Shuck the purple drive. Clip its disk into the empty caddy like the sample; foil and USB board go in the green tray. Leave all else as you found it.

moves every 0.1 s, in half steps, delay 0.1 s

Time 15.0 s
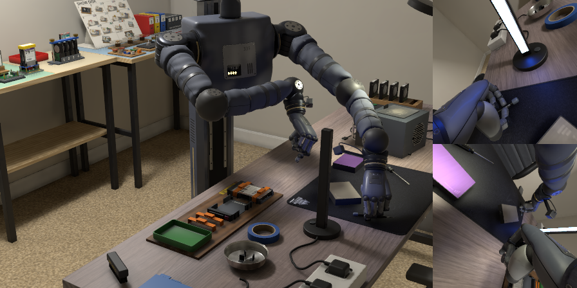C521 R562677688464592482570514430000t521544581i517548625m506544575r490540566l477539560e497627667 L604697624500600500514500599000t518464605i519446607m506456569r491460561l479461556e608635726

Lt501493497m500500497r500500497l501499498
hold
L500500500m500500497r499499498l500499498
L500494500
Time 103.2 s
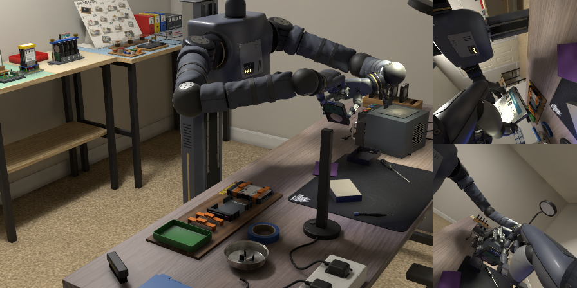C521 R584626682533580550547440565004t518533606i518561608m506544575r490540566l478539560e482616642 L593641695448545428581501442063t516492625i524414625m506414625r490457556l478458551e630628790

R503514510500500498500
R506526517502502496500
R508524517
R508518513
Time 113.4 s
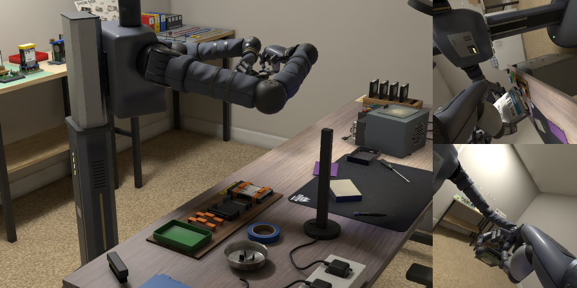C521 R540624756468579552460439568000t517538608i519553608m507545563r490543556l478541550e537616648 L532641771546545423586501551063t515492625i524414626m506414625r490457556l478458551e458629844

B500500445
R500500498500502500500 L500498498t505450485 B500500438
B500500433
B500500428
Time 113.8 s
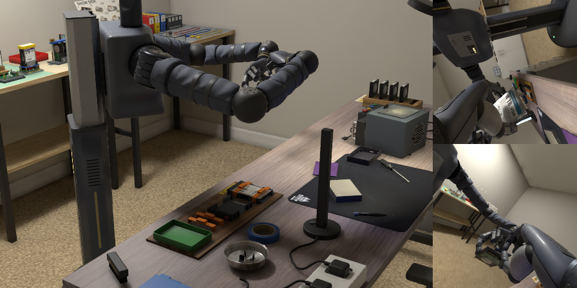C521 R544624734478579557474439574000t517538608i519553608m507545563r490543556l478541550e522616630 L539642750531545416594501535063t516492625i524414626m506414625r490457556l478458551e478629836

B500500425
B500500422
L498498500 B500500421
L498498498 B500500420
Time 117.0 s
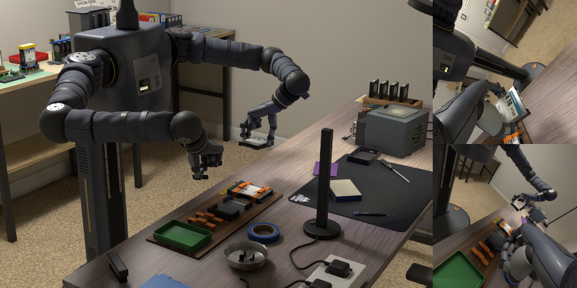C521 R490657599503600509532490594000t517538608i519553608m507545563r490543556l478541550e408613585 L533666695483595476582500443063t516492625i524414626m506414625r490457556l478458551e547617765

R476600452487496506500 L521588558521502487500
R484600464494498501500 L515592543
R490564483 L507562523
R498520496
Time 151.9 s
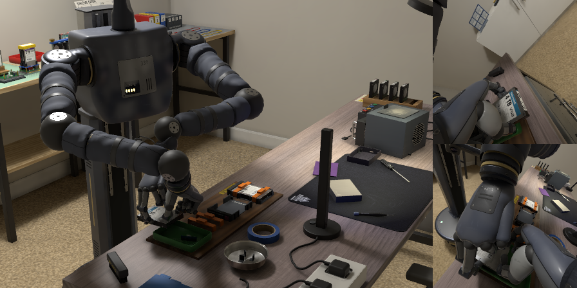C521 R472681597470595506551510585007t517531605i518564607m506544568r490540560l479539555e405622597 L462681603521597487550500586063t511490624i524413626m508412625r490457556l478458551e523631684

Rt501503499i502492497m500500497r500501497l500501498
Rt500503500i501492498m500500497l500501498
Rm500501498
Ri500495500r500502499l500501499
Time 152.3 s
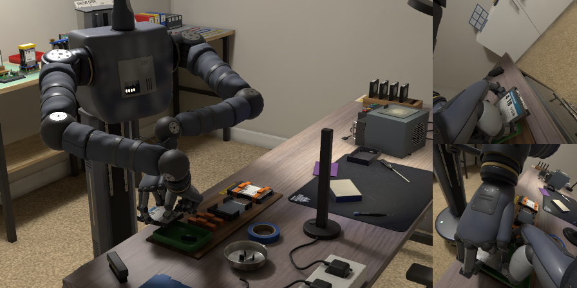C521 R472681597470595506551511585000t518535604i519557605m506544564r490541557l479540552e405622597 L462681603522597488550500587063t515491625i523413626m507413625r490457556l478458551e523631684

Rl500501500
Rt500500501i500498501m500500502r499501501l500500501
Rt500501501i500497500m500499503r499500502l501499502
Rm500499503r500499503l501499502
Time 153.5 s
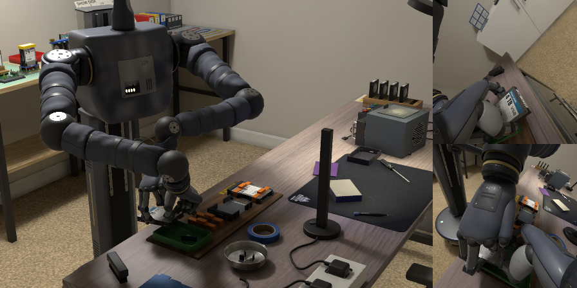C521 R472681596470595506551511585000t518539605i520551607m506545564r490543557l478541552e405622597 L462681603522597487550500587063t517491625i523413626m507414625r490457556l478458551e524632684

Rt500502499i500497498l500500501
R498500498t500503498i500496497l501500500
Rt501504498i501495497m500500499
Rt501504498i501494497l500500499
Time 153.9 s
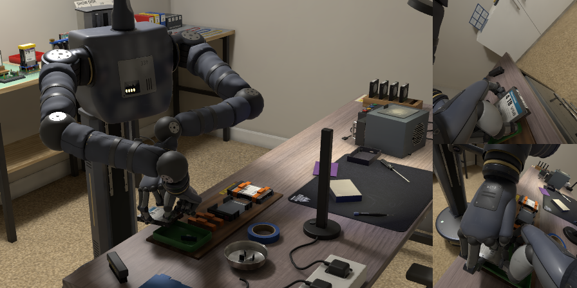C521 R471681596470595506551511585000t518540605i519552607m506545564r490543557l479542552e404622597 L462681603522597487550500587063t516491625i523413626m507413625r490457556l478458551e523631684

R498498498t501506497i502492496r499500499
R500496500i502492495
R500494500t501508497i502491495
R498494500m500500499
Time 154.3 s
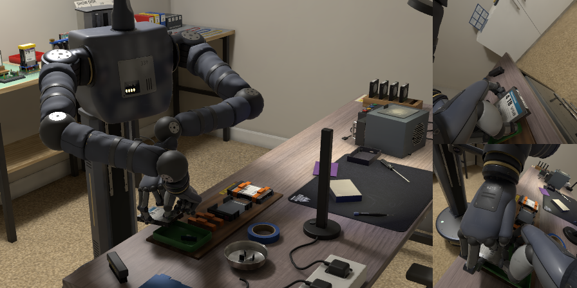C521 R471681596470595506551511585000t518540605i519551607m506545563r490543556l478541551e404622597 L462681603522597487550500587063t516491625i523413626m507413625r490457556l478458551e523631684

R498492500i502491494 Lt505442477m499531491
R500492500t501505497i502492495
R500492500t500503498i501495496
R500494498t500502499i501496497
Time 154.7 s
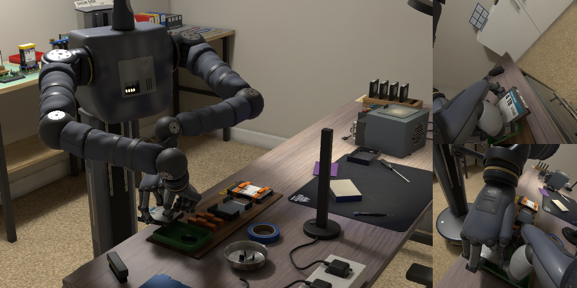C521 R471679596470595506551511585000t518540606i519551608m506545562r490543556l478541551e404621597 L462681603522597488550500587063t517491625i523413626m507414625r490457556l478458551e524631684

R500494498m500500501
R500492498
R500492498
R500492498
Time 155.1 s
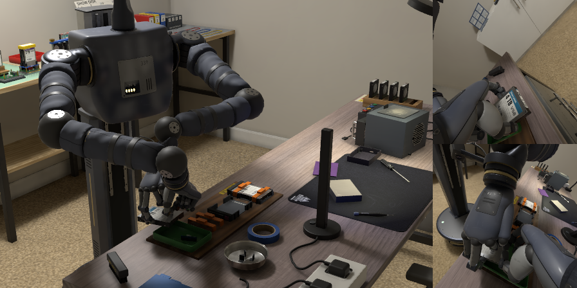C521 R471678595470595506551511585000t517539606i519551607m506545563r490543556l478541551e404620597 L462681603522597488549500587063t517491625i523413626m507414625r490457556l478458551e524632684

hold
hold
Lt503442477
hold
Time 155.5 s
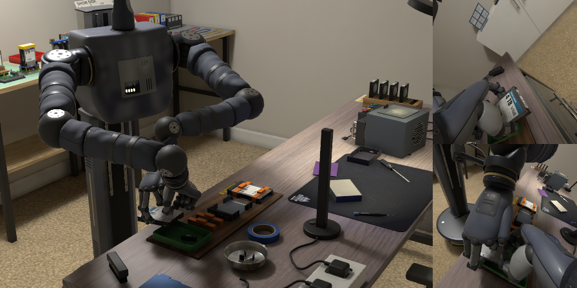C521 R471677595470595506551511585000t517539606i519551607m506545563r490543556l478541551e404620597 L462681603522597488549500587063t517491625i523413626m507414625r490457556l478458551e524632684

hold
R502496496 L495496509
R505490489 L488496520
R508488485 L491492527500494500500
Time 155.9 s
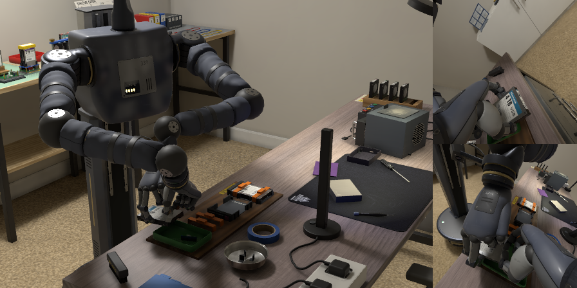C521 R471677594470595506551511585000t517539606i519551607m506545563r489543556l478541551e404620597 L461681605522597488549500587063t515491624i523414626m507413625r490457556l478458551e524632684

R510488485 L500488530500484502500
R509492487500508496500 L516484534502470504500
R505496491499516492500 L532482536504458504500
R501500494497522490500 L542480535504450504500
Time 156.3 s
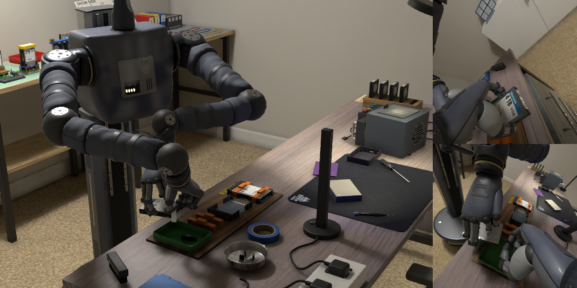C521 R473675591472596507555510583000t517539606i519551607m506545563r489543556l478541551e407618597 L463678612522597492534500594063t515491624i523414626m507413625r490457556l478458551e525633687

R501502494495524491500 L546480535503448506500
R502504498495526491500 L550486532503450506500e516504516
R504506502495526489500 L552490528502450504500e514502514
R503514506494530487500 L555494526500448502500e510506513
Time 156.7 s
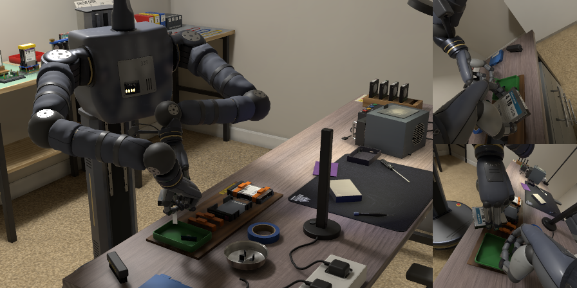C521 R474675590479597508568508573000t517539606i519551607m506545563r489543556l478541551e398619596 L472675619519598501501499600063t515491624i523414626m507413625r490457556l478458551e529635691

R499524512492534487500 L555498524500448502500e508512515
R498530516490538487500t501503499 L559500521500450502500e508510515
R498530520490538487500 L561500521500450502500e508508515
R498530518488536487500 L563502521500448500500e508510515
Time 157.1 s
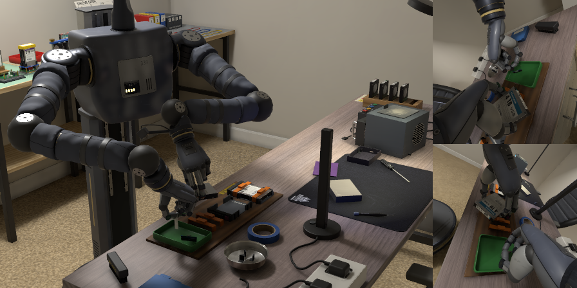C521 R475681593492600506587504549000t518539606i519551607m506545563r489543556l478541551e386622595 L486675625514599508458498591063t514491624i523414626m507413625r490457556l478458551e531637694

R500532516489534489500 L563502519500450500500e508510513
R500534514493522493500 L561502519498450500500e508510515
R501536508498508496500 L561506521498450500500e506510515
R500526502 L557516519498462500500
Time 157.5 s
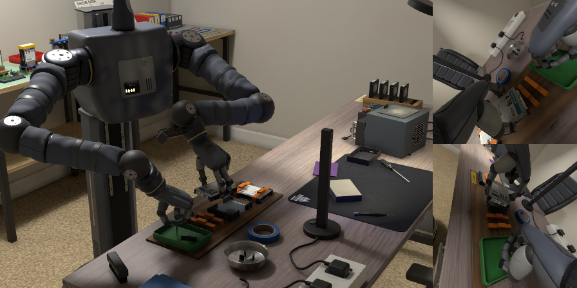C521 R475688596500600500595500531000t518539606i519551607m506545563r489543556l478541551e377624597 L500675630509599512426499568063t514491624i523414626m507413625r490457556l478458551e533639698

L549528520500478500500
L532524514500490500500t507442477
L513508507
hold
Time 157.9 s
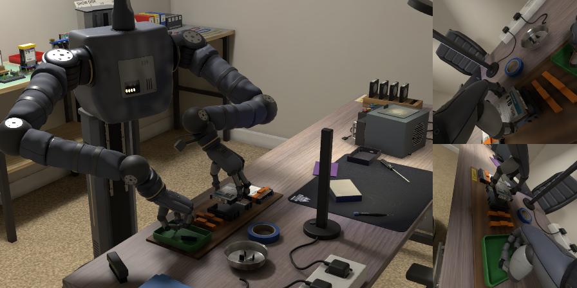C521 R475691596500600500595500531000t518539606i519551607m506545563r489543556l478541551e377625597 L509680633507599512417499555063t515491624i523414626m507413625r490457556l478458551e535642703

R500500500
hold
hold
R500504500
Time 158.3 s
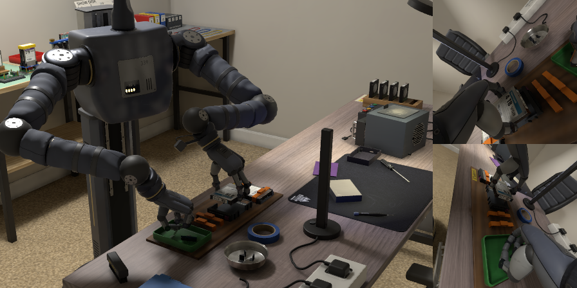C521 R475691596500600500595500531000t518539606i519551607m506545563r489543556l478541551e377625597 L509680633507599512417499556063t516491624i523414626m507413625r490457556l478458551e535642704

R498508498
R498510498
R500512498
R500512500
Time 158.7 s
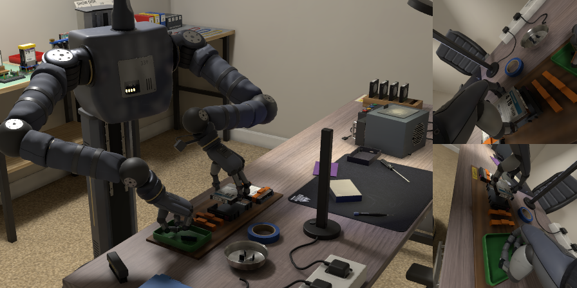C521 R475692595500600500595500531000t518539606i519551607m506545563r489543556l478541551e377626597 L509680633507599512417499556063t516491624i523414626m507413625r490457556l478458551e535642704

R498510500
hold
hold
hold
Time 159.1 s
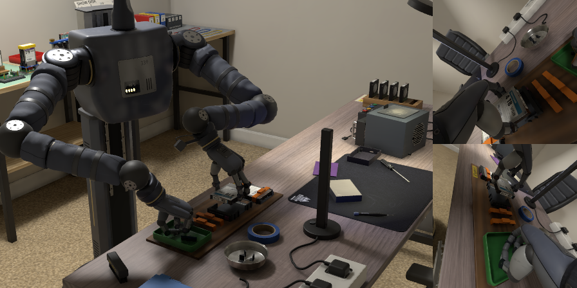C521 R475694595500600500595500531000t518539606i519551607m506545563r489543556l478541551e377627597 L509680633507599512417499556063t516491624i523414626m507413625r490457556l478458551e535642704

Rt500501499i500499499
Rt500499500i500501500
Rt500498500i500502500
Rt500496500i500504500
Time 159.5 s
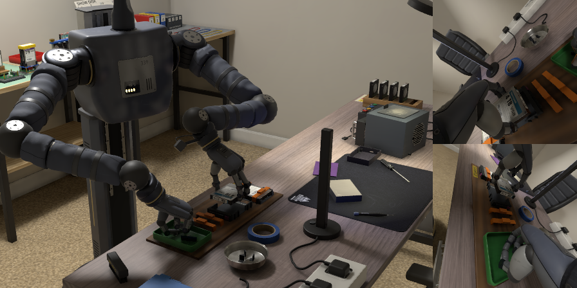C521 R475694595500600500595500531000t518539606i519552607m506545563r489543556l478541551e377627597 L509680633507599512417499556063t516491624i523414626m507413625r490457556l478458551e535642704

R500500500t500495501i499505500
Rt500490502i498511501m500499505r500499502l501499504
Rt500490502i498511500m500498507r500498506l500499503
Rt500491501i499509500m500499507r500499504l501498506
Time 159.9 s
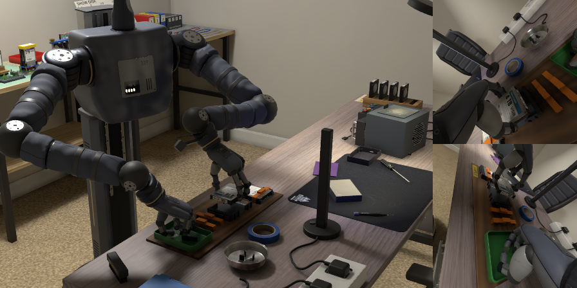C521 R475694595500600500595500531006t518531606i518561608m506544566r490542558l478541553e377627597 L509680633507599512417499556063t516491624i523414626m507413625r490457556l478458551e535642704

Rt499495500i499505500m500500505l500500503
Rt500503498i500498499m500500504r500499505l501499504
Rt501513495i502489496m500501500r500499502l501500501
Rt502518493i503484493m500500497r500500498l501500498
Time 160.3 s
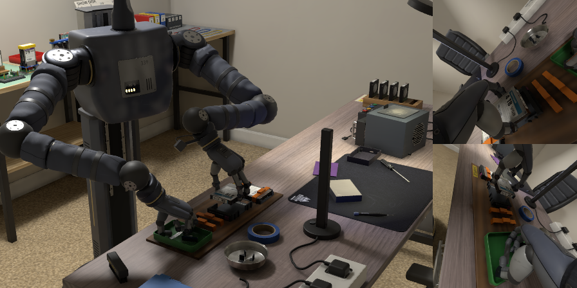C521 R475694595500600500595500531011t518528606i518565607m506543573r490540564l478539558e377627597 L509680633507599512417499556063t516491624i523414626m507413625r490457556l478458551e535642704

Rt501513495i502488495r500500497
Rt500505499i500495499m500500497r500500497
Rt500501501i499501504m500500497r500501497l501501498
Rt500500501m500500497l501501498
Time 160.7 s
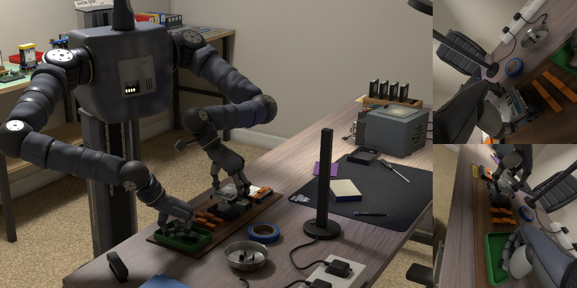C521 R475694595500600500595500531000t518540603i520553602m507544569r490540560l479540555e377627597 L509680633507599512417499556063t516491624i523414626m507413625r490457556l478458551e535642704

Rm500500497r500501497l500501498
R500498500i500499501m500500497l500500498
R500492500t500500501i500500501r500501498l500501498
R500484500t500499501i500500501m500501499r500501500l500500499
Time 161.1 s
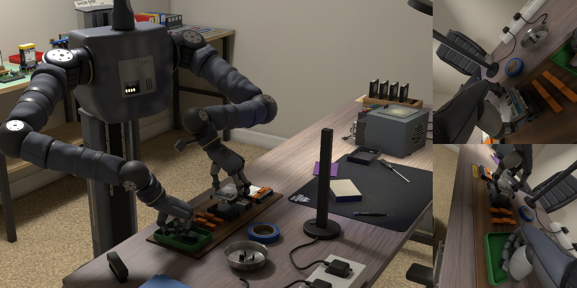C521 R475694595500600500595500531000t518540604i519553605m507544565r490542557l478541552e377627597 L509680633507599512417499556063t516491624i523414626m507413625r490457556l478458551e535642704

R500474500i500500501m500501501r500500502l500500501
R500464500m500500502l501499502
R500456500t499495502i499506502m500499509r500498508l501498507
R498454502t499491502i498512501
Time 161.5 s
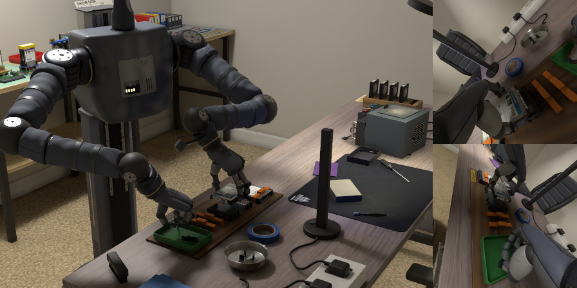C521 R475687595500600500595500531000t518539605i519554607m507544566r490542559l479540554e376624597 L509680633507599512417499556063t516491624i523414626m507413625r490457556l478458551e535642704

R498470502i498512501
Rt500496500i499508500r500500502 Lt505442478
Ri499504500l500500501
Ri500501500
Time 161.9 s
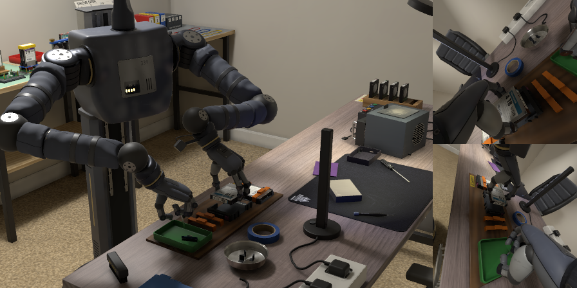C521 R475682595500600500595500531009t517531606i517567608m507543574r490540566l479539559e375622596 L509680633507599512417499556063t516491624i523414626m507414625r490457556l478458551e535642704

Ri500499500
Rt500503500i500502500
R498506504t500504500i500501500
R499516510t500503500
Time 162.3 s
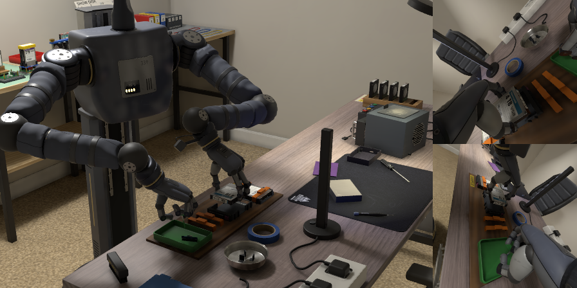C521 R475682595500600500595500531009t518532606i517569608m507543574r490540566l479539560e375622596 L509680633507599512417499556063t516491625i523414626m507414625r490457556l478458551e535642704

R497520512
R495520513
R497518510
R499516508t500496500i500499500
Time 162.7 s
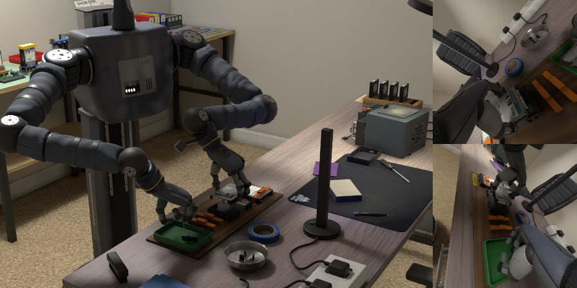C521 R474687598500600500595500531006t518534606i517569608m507543574r490540566l479539560e375623597 L509680633507599512417499556063t516491625i523414626m507414625r490457556l478458551e535642704

R498514504t500499499i500496499m500500499r500500499l500500499
R498512502t500502498i501494498m500500497r500500497l501500497
R500506500t501505497i501494497m500500497
Rt501505498i501495498m500500497r500500497l501501497
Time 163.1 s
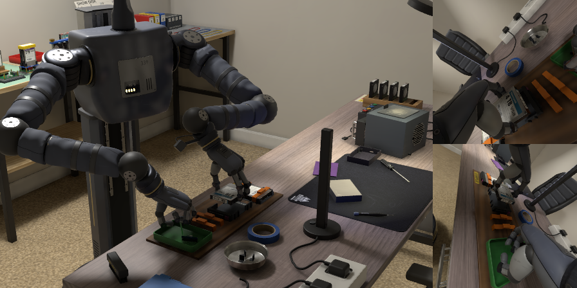C521 R474690599500600500595500531004t518534605i518564606m507543572r490540564l479539558e375625597 L509680633507599512417499556063t516491625i523414626m507414625r490457556l478458551e535642704

Rm500500497r500500497l501500497
Rt500502500i500498500m500500497r500500497l500500498
Rt500502500i500498500m500500497r500500497l500500498
Rt500502500i500497500m500500497r500500497l500500498
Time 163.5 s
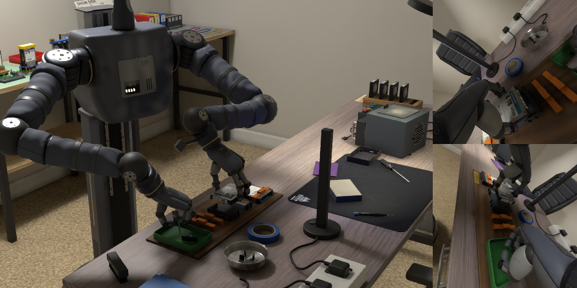C521 R474690599500600500595500531000t518539603i518560605m507543568r490540560l479539555e375625597 L509680633507599512417499556063t516491625i523414626m507414625r490457556l478458551e535642704

Rt500503500m500500497l500501498
Rt500503500i500497500m500500497r500501498l500501498
Rt500503500i500497500m500501498
Rt500503499i500497500l500501499
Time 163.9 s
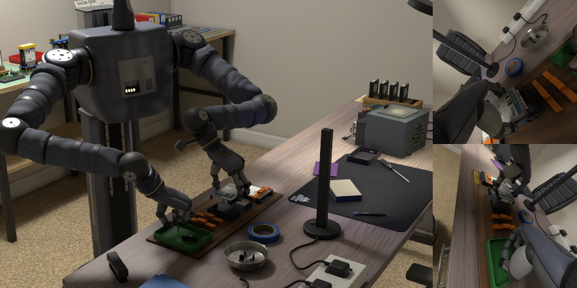C521 R474690598500600500595500531000t518542604i519556605m507543564r491540558l479540552e375625597 L509680633507599512417499556063t516491625i523414626m507414625r490457556l478458551e535642704

Rt500503499i500497499m500501499r499501499l500501499
Rt500502500i500499500m500501500r499501500l500501500
Rt500496502i500503501m500499505r500499502l501499502
Rt499489504i499507502m499501507r500499506l501498506
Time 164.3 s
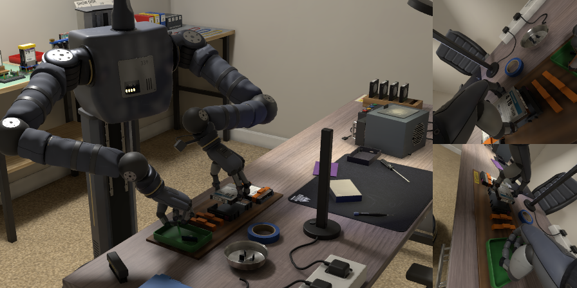C521 R474690598500600500595500531000t518543604i519556606m507545563r490541557l478541551e375625597 L509680633507599512417499556063t516491625i523414626m507414625r490457556l478458551e535642704

Rt499487503i498508502m499499509l501498507
Ri499507501m500499507l500499505
Rt500496499i499505500m500499504r500500502l500500502
Rr500500502l500500501
